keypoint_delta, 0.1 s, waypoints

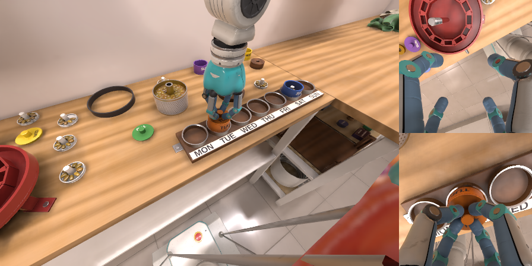R 49 246 260, 0 100 0, 80 0 -60, 15, tips 0 -12 122, 15 0 123, 0 16 123, -13 0 123. L -358 46 -6, 1 100 0, 71 0 70, 76, tips 0 45 123, 45 0 123, 0 -45 123, -45 0 123. Base. Head -30 52. Camera 312, 0 79 62, 100 0 0

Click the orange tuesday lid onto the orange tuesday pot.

R500496500492500507508500493t500491500i508500500m500508500r492500500 L500500500497500497504500503t500500500i500500500m500500500r500500500 E502499
